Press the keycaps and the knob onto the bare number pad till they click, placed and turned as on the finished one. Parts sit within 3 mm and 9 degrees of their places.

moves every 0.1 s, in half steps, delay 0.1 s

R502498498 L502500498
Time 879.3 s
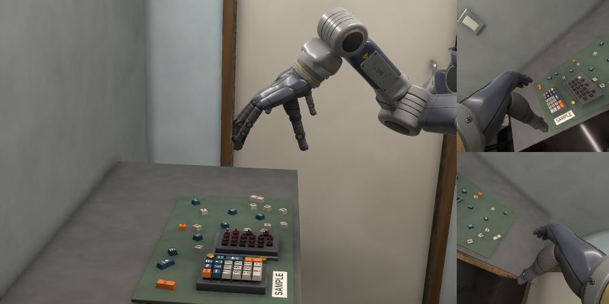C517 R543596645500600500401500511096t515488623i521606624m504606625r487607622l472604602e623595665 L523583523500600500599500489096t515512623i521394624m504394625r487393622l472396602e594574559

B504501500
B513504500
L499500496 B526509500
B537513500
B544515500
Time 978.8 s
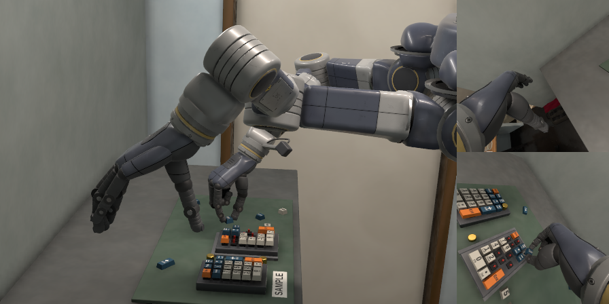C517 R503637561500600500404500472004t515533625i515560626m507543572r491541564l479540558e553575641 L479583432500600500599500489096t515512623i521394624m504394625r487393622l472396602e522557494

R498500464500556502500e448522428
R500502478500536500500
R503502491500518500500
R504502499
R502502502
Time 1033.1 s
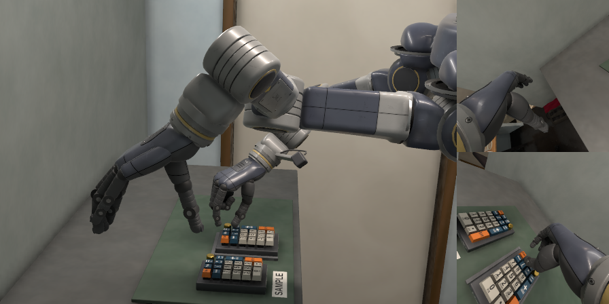C517 R503634551481598491411479459012t522530625i515570626m506543578r490540567l478539560e560591642 L479583431500600500599500489096t515512623i521394624m504394625r487393622l472396602e522557493

Rt547550469i505567478m496583544r494547553l493522540
Rt523559457i509555475m498602516r493592535l481564538
Rt496549462i509532478m501579487r494593504l480579515
Rt487530476i507512489m502533482l486560492
Rt490511491i502501499m501507494l496523488
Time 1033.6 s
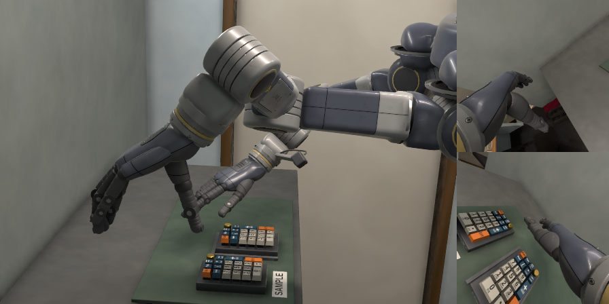C517 R503634551481598491411479459029t561600577i525641600m504646609r483635607l460612595e560591642 L479583431500600500599500489096t515512623i521394624m504394625r487393622l472396602e522557493

Rt498494505i495478518m500479512r500495503l500504497
Rt495478513i491445529m499432514r502457517l502483509
Rt485464513i492419522m501403482r505413499l511442507
Rt471456503i497431509m502421455r507413462l517426479
Rt470462494i500460499m503462454r506445451l514443462
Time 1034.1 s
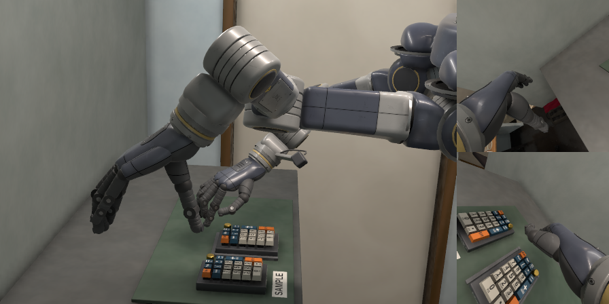C517 R503634551481598491411480459000t543571588i516566628m505552600r487556606l468561599e560591642 L479583431500600500599500489096t515512623i521394624m504394625r487393622l472396602e522557493

Rt480475494i501486497m501492476l510477464
Rt489488495i500497499m501499492l504497484
Rt496498497i500496499r500499494l501499494
R502506500t497499498i500498499r500500495l500500496
R502520500i500498499l500501497
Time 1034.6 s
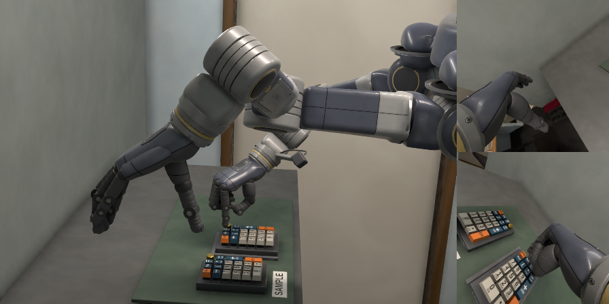C517 R503635551481598491411479459000t522545581i517550625m507544575r490540568l478538562e560591642 L479583431500600500599500489096t515512623i521394624m504394625r487393622l472396602e522557493

R502530502t499499499l500501498
R500534502500500502500i500498500e506514497
R502532502i500497499
R502532502i500499500
R503524504i500499500
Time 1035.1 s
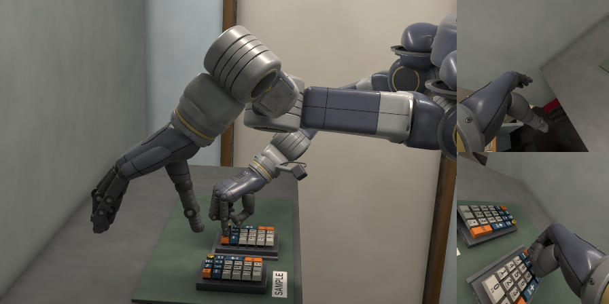C517 R502641550479597490412477458000t521544580i518546624m507544574r490540566l478539560e562595641 L479582431500600500599500489096t515512623i521394624m504394625r487393622l472396602e522557493

R505494503
R511482502i500501500
R526480499
R534496498
R522516498e506508499
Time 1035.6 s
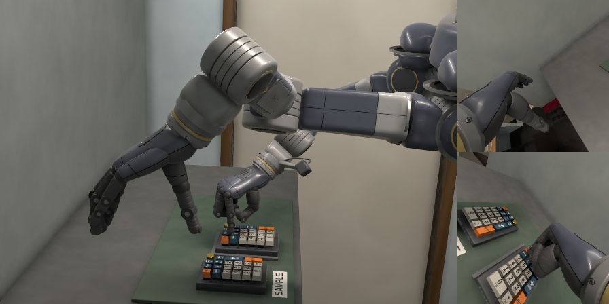C517 R507639551481598491411479459000t521544580i518546624m507544574r490540566l478539560e563595642 L479583431500600500599500489096t515512623i521394624m504394625r487393622l472396602e522557493

R508528499i500502501
R500534500
R501520504
R501494506i499502501
R509480504
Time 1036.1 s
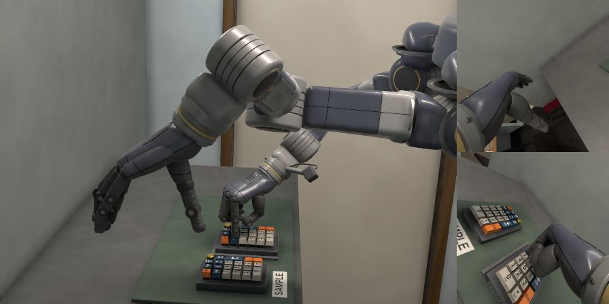C517 R508641550480598491412478459000t521544580i517549625m507544574r490540566l478539560e563596642 L479583431500600500599500489096t515512623i521394624m504394625r487393622l472396602e522557493

R526480499e499492504
R535498500
R522516500i500501500
R506528499
R500534500
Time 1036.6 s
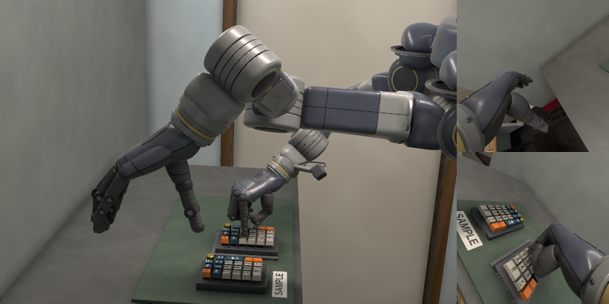C517 R512641550480598491412478459000t521544580i518546624m507544574r490540566l478539560e565598642 L479582431500600500599500489096t515512623i521394624m504394625r487393622l472396602e522557493

R500520502i500501500
R503494504i499504501
R510480500i500501500e486482500
R526480497
R534496498i500501500
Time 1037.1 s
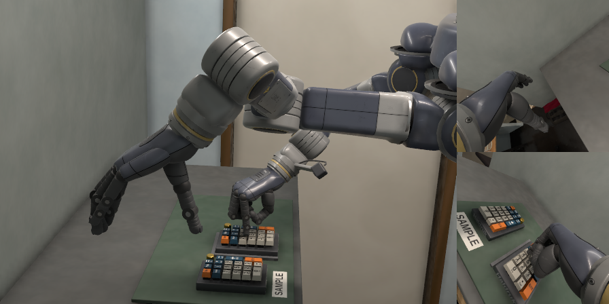C517 R514639550481598491411479459000t521544580i518545624m507544574r490540566l478539560e565596643 L478583431500600500599500489096t515512623i521394624m504394625r487393622l472396602e522557493

R522516498i500501500
R506528501
R500534502i500501500
R501522504i500501500
R501492504
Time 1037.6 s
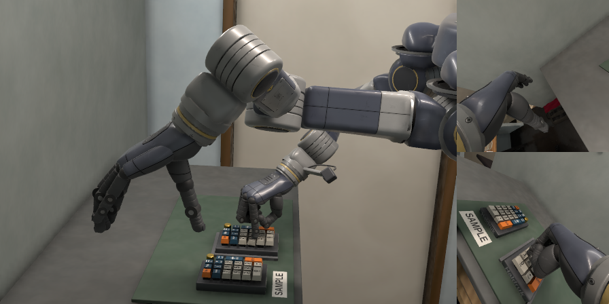C517 R517641549479597490412477459000t521543580i518544623m507544574r490540566l478539560e567599643 L479582431500600500599500489096t515512623i521394624m504394625r487393622l472396602e522557493

R508480501e486484500
R526480497
R534498498
R522516500
R508528501
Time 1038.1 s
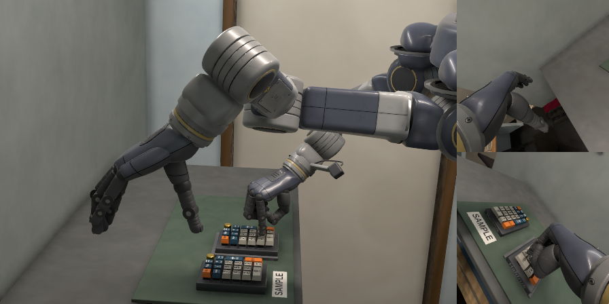C517 R522640549481598491411479459000t521543580i518544623m507544574r490540566l478539560e568600643 L479583431500600500599500489096t515512623i521394624m504394625r487393622l472396602e522557493

R500534500
R500520502
R500492502i499503501e486488500
R509478504i499503501
R528480511i499502501
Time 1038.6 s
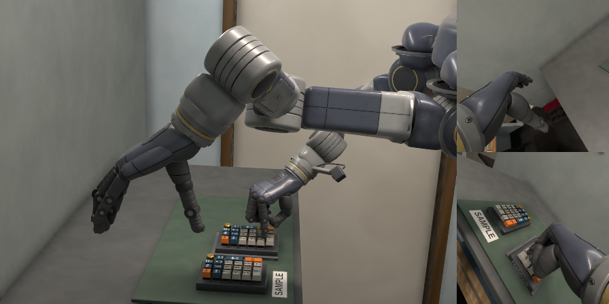C517 R522639549481598491411479459000t521543581i518544623m507544574r490540566l478539560e567599643 L478583431500600500599500489096t515512623i521394624m504394625r487393622l472396602e522557493

R535498514
R522516508
R507528503i500502501
R500534500
R500522500
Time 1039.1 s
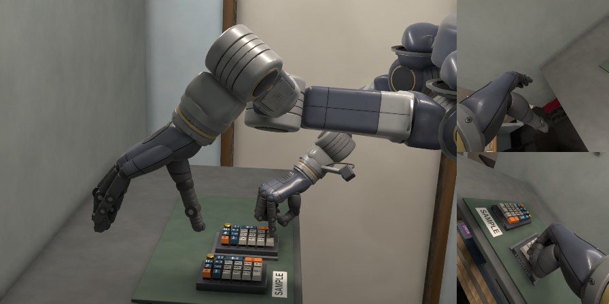C517 R527641551479597490412477459000t521544580i518545623m507544574r490540566l478539560e572601645 L479582432500600500599500489096t515512623i521394624m504394625r487393622l472396602e522557493

R500494502e486488499
R489480508
R472480515i499502501
R475498517
R490516510i500501500
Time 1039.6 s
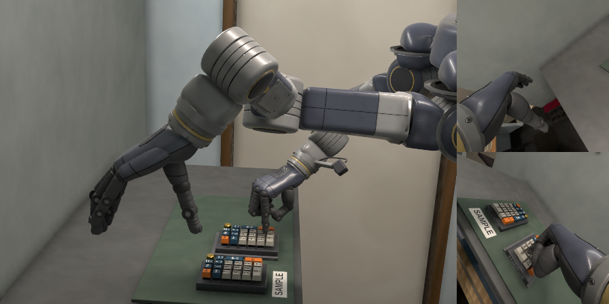C517 R522639554481598491411479459000t521544580i517548625m507544574r490540566l478539560e571597647 L479583431500600500599500489096t515512623i521394624m504394625r487393622l472396602e522557493

R501528504
R502534500
R502522502i499502501
R503494506i499503501
R489480506e480478502
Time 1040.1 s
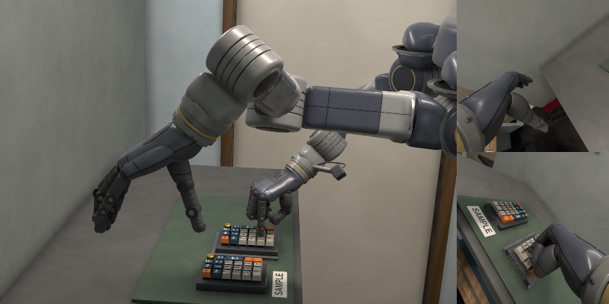C517 R522641554480598491412478459000t521544580i517551626m507544574r490540566l478539560e572598647 L479583431500600500599500489096t515512623i521394624m504394625r487393622l472396602e522557493

R470482503i501496499e476474500
R472498503e486486499
R490516502
R502528500i500499500
R502532500
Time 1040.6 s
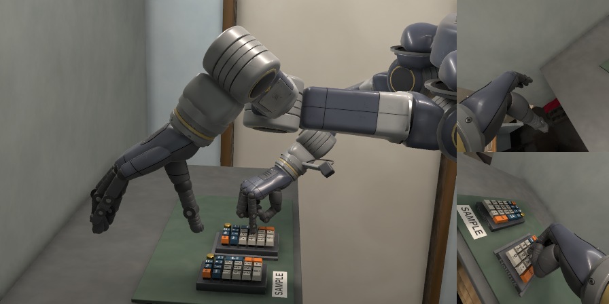C517 R517641554480598491412478459000t521544580i517548625m507544574r490540566l478539560e570597647 L479582431500600500599500489096t515512623i521394624m504394625r487393622l472396602e522557493

R502520502
R503494506
R491480506
R472480503
R474498503
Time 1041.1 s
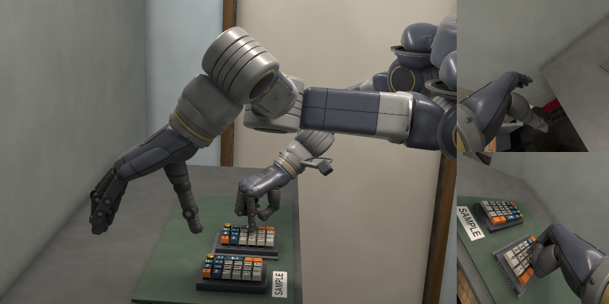C517 R514639555481598491411479459000t521544580i517547624m507544574r490540566l478539560e568595647 L478583432500600500599500489096t515512623i521394624m504394625r487393622l472396602e522557493

R488516502e495498497
R500528500
R502532500
R504520501
R504494501
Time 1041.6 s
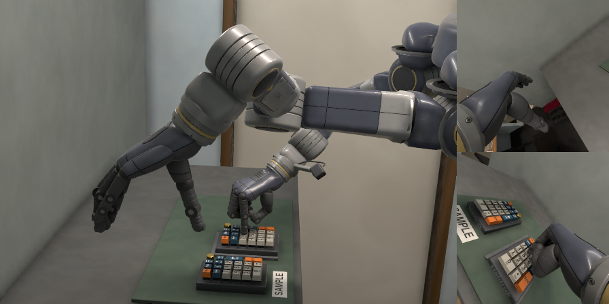C517 R512641555479597491412477459000t521544580i517547624m507544574r490540566l478539560e569596646 L480582432500600500599500489096t515512623i521394624m504394625r487393622l472396602e522557493

R500480502i500502501
R500482500i500501500
hold
hold
Ri500499500
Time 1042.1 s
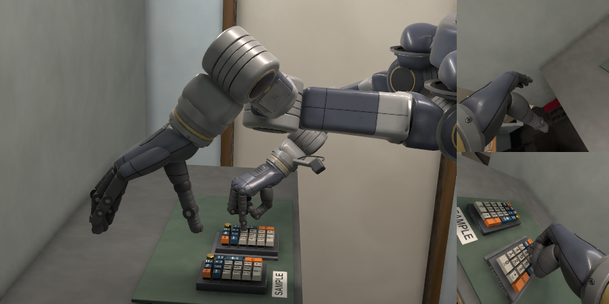C517 R512638555481598491411479459000t521544580i517548624m507544574r490540566l478539560e568594647 L479583431500600500599500489096t515512623i521394624m504394625r487393622l472396602e522557493

R492498501i500498499
R474498503i500499500
R472504503e487488496
R486518502
R498530502500500500500
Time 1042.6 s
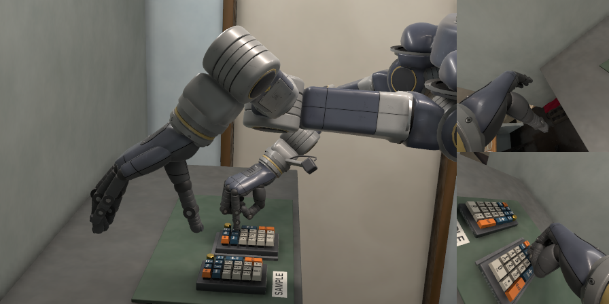C517 R508640555481598491411479458000t521544580i517548624m507544574r490540566l478539560e566593646 L479583431500600500599500489096t515512623i521394624m504394625r487393622l472396602e522557493

R502534502
R505522503i500501500
R503492506
R491480506
R472480503e479474498
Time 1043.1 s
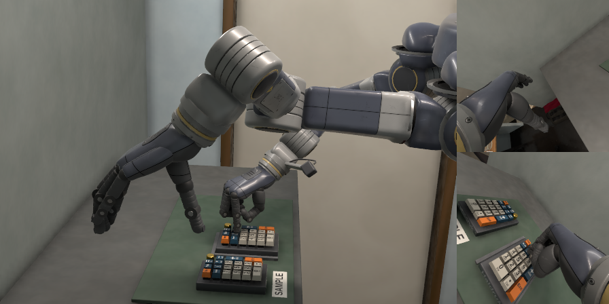C517 R507639555481598491411479459000t521544580i518546624m507544574r490540566l478539560e566593646 L479583431500600500599500489096t515512623i521394624m504394625r487393622l472396602e522557493

R474498503
R490516500i500501500
R502528500
R502532502
R503520504i500501500
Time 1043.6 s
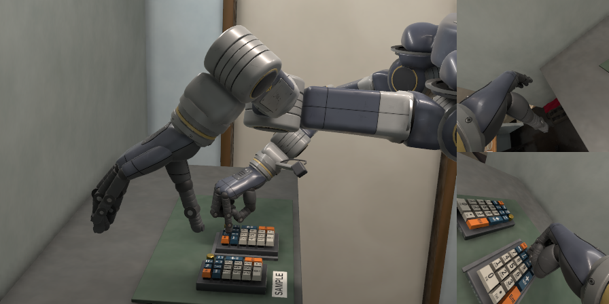C517 R503641555480597490412478458000t521544580i518545623m507544574r490540566l478539560e565593645 L479582431500600500599500489096t515512623i521394624m504394625r487393622l472396602e522557493

R501492504
R500478512e494474509
R503480528e510472523
R508498531
R507516517
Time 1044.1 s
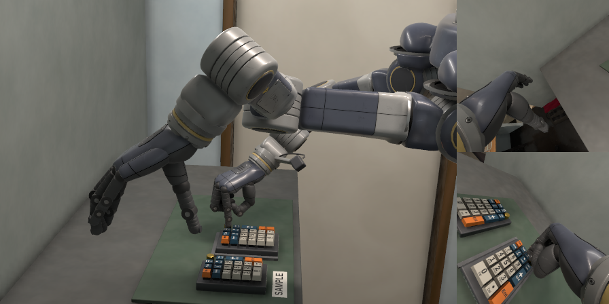C517 R503639560481598491411479459000t521544580i518545623m507544574r490540566l478539560e567589649 L479583432500600500599500489096t515512623i521394624m504394625r487393622l472396602e522557493

R505528503
R502534500i500501500
R502520500i500501500
R502492502i499502501
R510478500i499502501
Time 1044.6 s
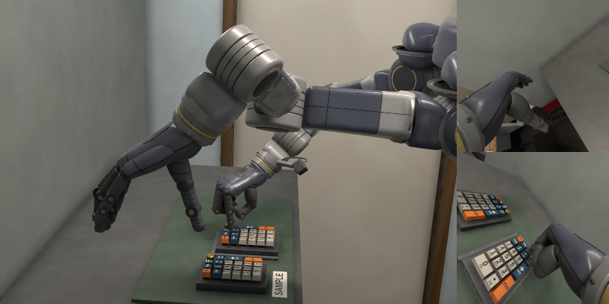C517 R504641561481598491411479459000t521543581i518544623m507544574r490540566l478539560e568591649 L479583432500600500599500489096t515512623i521394624m504394625r487393622l472396602e522557493

R526478497e503490506
R534498496i500503501e509502504
R522518498
R506528501
R500534500
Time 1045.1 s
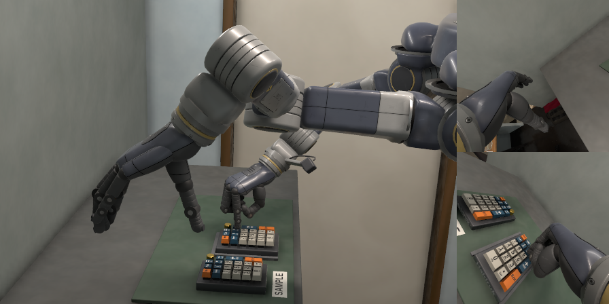C517 R508641560480598491412478459000t521544580i518546624m507544574r490540566l478539560e570592649 L479582431500600500599500489096t515512623i521394624m504394625r487393622l472396602e522557493

R500520502
R501492506i499502501
R509478504i499502501
R526480499i499502500e501490506
R534498498i499500500
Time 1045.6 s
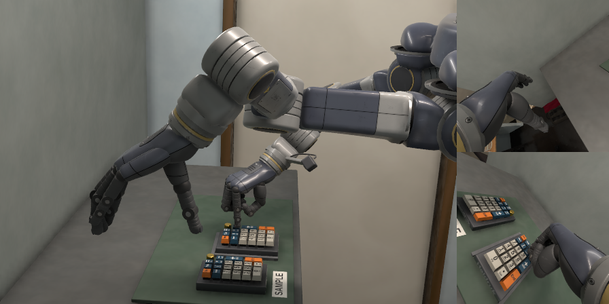C517 R510638560481598491411479459000t521544580i517548625m507544574r490540566l478539560e571591650 L478583432500600500599500489096t515512623i521394624m504394625r487393622l472396602e522557493

R522516498i500499500
R508528499i500502501
R500534500i500501500
R500522502
R501492504
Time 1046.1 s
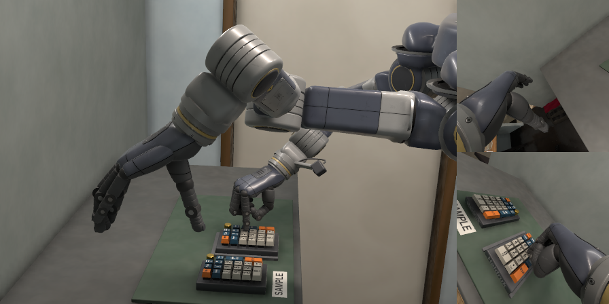C517 R513641559480597490412478458000t521544580i517547624m507544574r490540566l478539560e573595650 L479582431500600500599500489096t515512623i521394624m504394625r487393622l472396602e522557493

R509478504
R526480499i500501500e501488506
R532498498i500501500
R520516498
R508528499i500501500
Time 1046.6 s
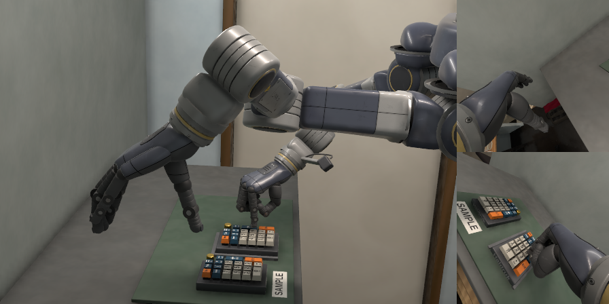C517 R518640559481598491411479459000t521544580i518545624m507544574r490540566l478539560e574594650 L479582431500600500599500489096t515512623i521394624m504394625r487393622l472396602e522557493

R500534500
R501520504i500501500
R501492506
R509478503
R528478497
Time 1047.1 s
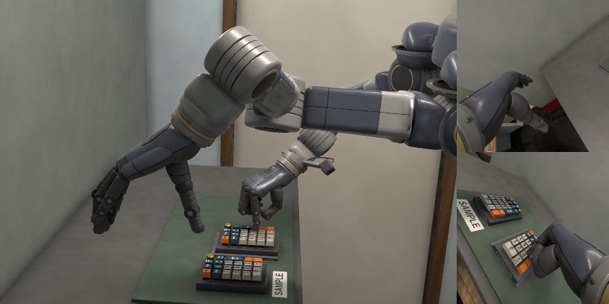C517 R518639559481598491411479459000t521543580i518545623m507544574r490540566l478539560e575595651 L479583432500600500599500489096t515512623i521394624m504394625r487393622l472396602e522557493

R534498498i500501500e507502503
R520518498
R506528499
R500532500
R500518502
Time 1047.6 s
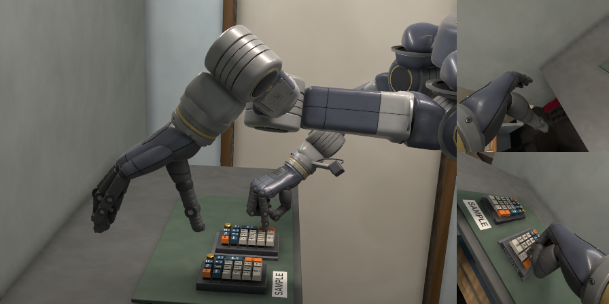C517 R523641558480597490412478458000t521543581i518543623m507544574r490540566l478539560e577597651 L479582431500600500599500489096t515512623i521394624m504394625r487393622l472396602e522557493

R501492504i499503501
R509478503i499503501
R526478499
R534496498
R522518498
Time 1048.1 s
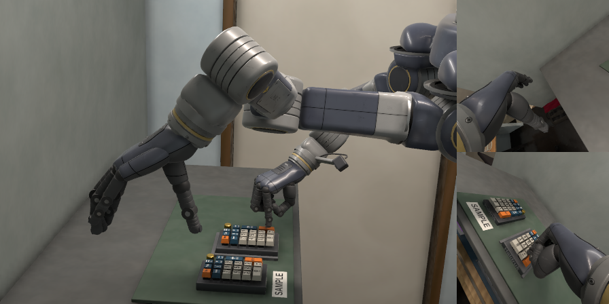C517 R527639558481598491411479459000t521543580i518545623m507544574r490540566l478539560e578597651 L479583432500600500599500489096t515512623i521394624m504394625r487393622l472396602e522557493

R506530499e508510499
R500534500e506508497
R500518502i499505502
R499492504i499507502
R492478514
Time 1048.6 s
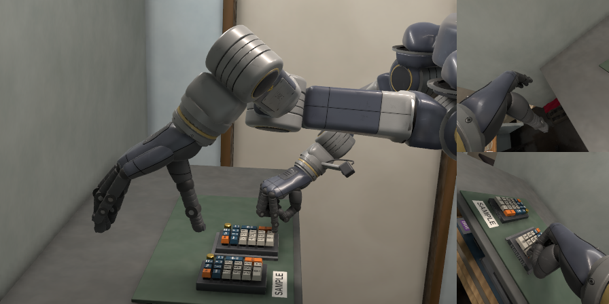C517 R528641558481598491411479459000t521544580i518546624m507544574r490540566l478539560e579598651 L479583431500600500599500489096t515512623i521394624m504394625r487393622l472396602e522557493

R487480529i499503501
R492498532
R499516518i500502501
R503528504i500501500
R502532498i500499500
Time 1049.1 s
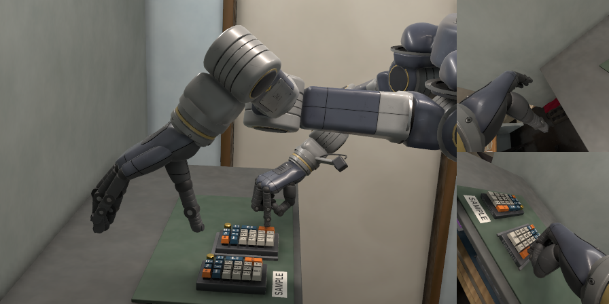C517 R525641563480598491412478459000t521544580i517548625m507544574r490540566l478539560e583595654 L479582432500600500599500489096t515512623i521394624m504394625r487393622l472396602e522557493

R502520500
R501494506e486484502
R499480506i500498499
R500480502i500498499
hold
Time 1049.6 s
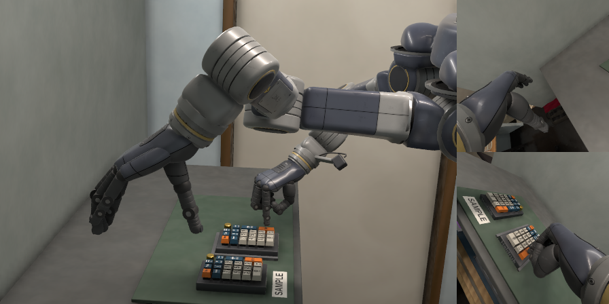C517 R525639563481598491411479459000t521544580i517548624m507544574r490540566l478539560e581593655 L478583432500600500599500489096t515512623i521394624m504394625r487393622l472396602e522557493

Ri500499500
Ri500498500
R490498500i500499500
R472496501i500501500
R462496503
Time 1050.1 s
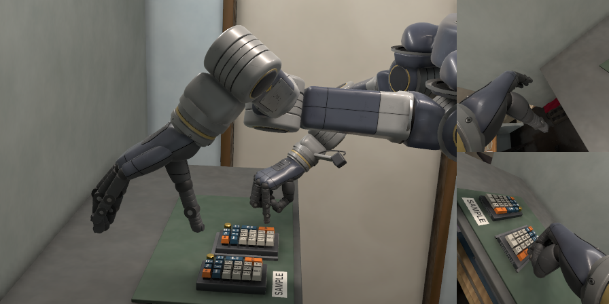C517 R522638563481598492411479459000t521544580i517547624m507544574r490540566l478539560e579592655 L479583432500600500599500489096t515512623i521394624m504394625r487393622l472396602e522557493

R460500503
R470510503
R486522502i500502501
R500530500
R502532500e505516495
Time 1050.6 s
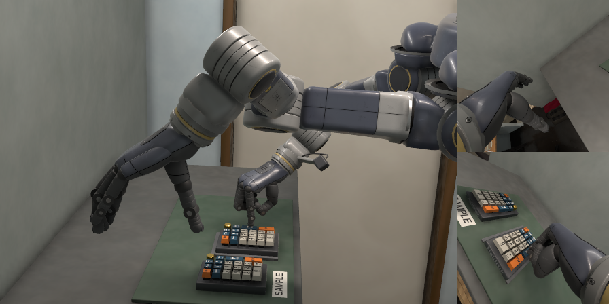C517 R516641564480598491412478458000t521544580i518545624m507544574r490540566l478539560e578592653 L479583432500600500599500489096t515512623i521394624m504394625r487393622l472396602e522557493

R504520501
R504494501i499503501
R484480503i499502501
R458480503
R460498503i500501500
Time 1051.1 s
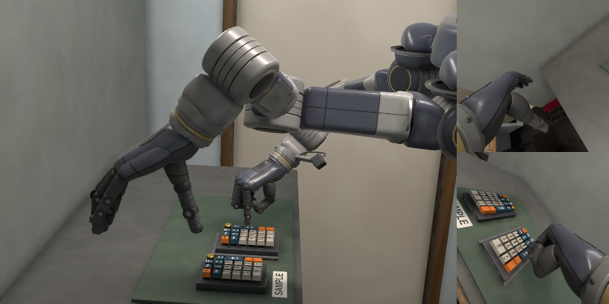C517 R511639564481598492411479458000t521544580i517548624m507544574r490540566l478539560e574589653 L478583432500600500599500489096t515512623i521394624m504394625r487393622l472396602e522557493

R482516501i500501500
R498528500i500501500
R502532502e505516495
R505520503i500501500
R503492506
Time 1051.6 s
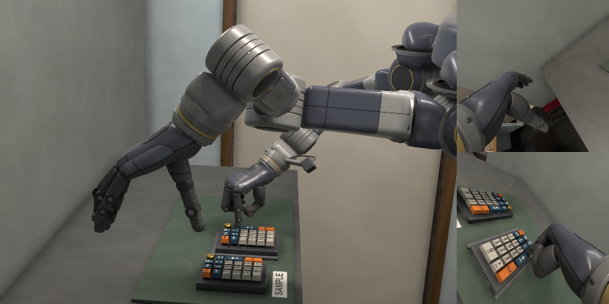C517 R509641564480597491412478458000t521544580i518546624m507544574r490540566l478539560e574590652 L480582431500600500599500489096t515512623i521394624m504394625r487393622l472396602e522557493

R489478506
R472476503
R474492503i500501500
R490512502
R500526500
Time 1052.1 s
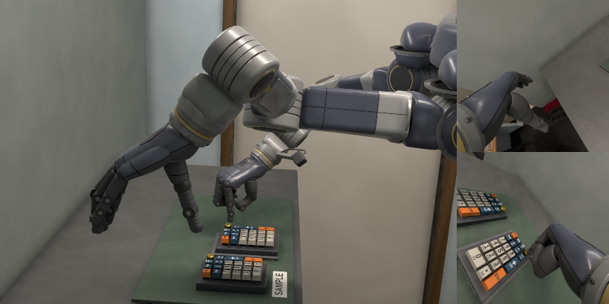C517 R504639565481598491411479458000t521544580i518545623m507544574r490540566l478539560e571587652 L479583431500600500599500489096t515512623i521394624m504394625r487393622l472396602e522557493

R502532502i499503501e503518495
R503520504
R503494504i499505502
R503476508i499503501
R512468510501500496500
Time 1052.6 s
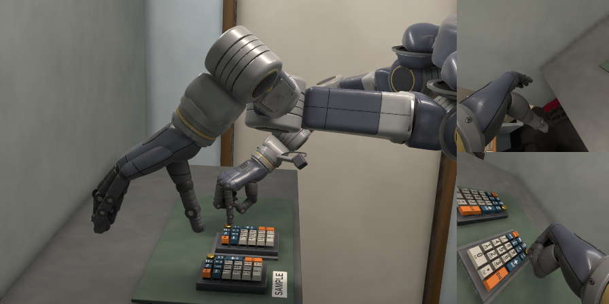C517 R504638565481598491411479458000t521544580i517548625m507544574r490540566l478539560e571586652 L479583432500600500599500489096t515512623i521394624m504394625r487393622l472396602e522557493

R531468517503500493500
R551468525504500491500e518452523
R564468537506500489500e532444529
R571468542507500484500i500499500e538434532
R571468542507500484500
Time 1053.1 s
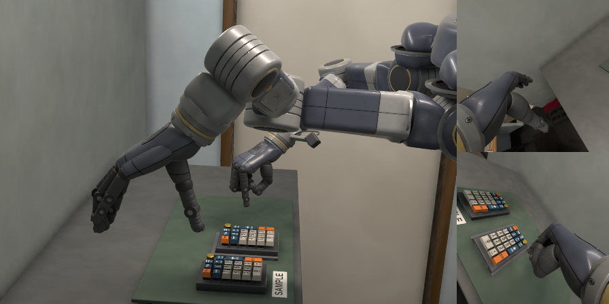C517 R518630573491599496410490458000t521544580i517549625m507544574r490540566l478539560e578573659 L479583432500600500599500489096t515512623i521394624m504394625r487393622l472396602e522557493

R566470539507500484500
R552476531506500487500
R536484520503500491500
R520490511501500496500
hold
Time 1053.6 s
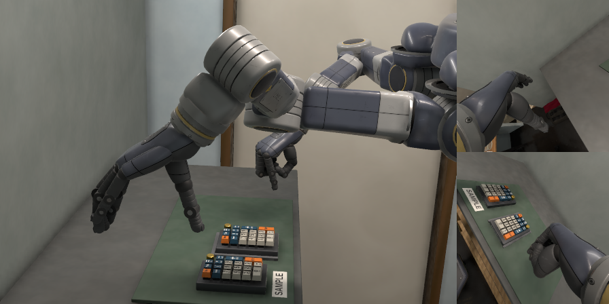C517 R530624581500600500409500458000t521544580i517547624m507544574r490540566l478539560e587562663 L479583432500600500599500489096t515512623i521394624m504394625r487393622l472396602e522557493

hold
R502500500
hold
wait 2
Rt500500502i499504501
Rt499498517i498518504m499501510r500499504l500499501
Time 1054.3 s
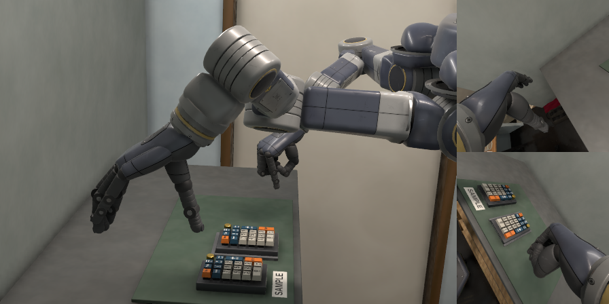C517 R530624581500600500409500458000t521544580i517547624m507544574r490540566l478539560e587562663 L479583432500600500599500489096t515512623i521394624m504394625r487393622l472396602e522557493

Rt497481538i498537504m498513533r499502526l501497514
Rt495454541i502548501m497543548r497528551l499510538
Rt495450527i504543497m498557539r496557550l495543547
Rt497462508i502528495m499551518r498559530l493566528
Rt499481499i503515497m500526503r500539506l496552507
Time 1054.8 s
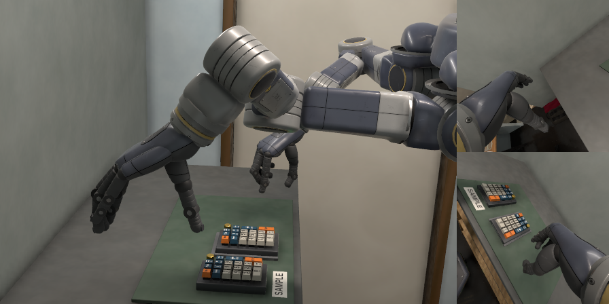C517 R530624581500600500409500458076t516500625i519594627m504589625r487576622l475560606e587562663 L479583432500600500599500489096t515512623i521394624m504394625r487393622l472396602e522557493

Rt500492498i502509497m500510499r501518499l499526495
Rm500503500r500510498l501508497
Ri501503499r500506499
Rl500504498
hold
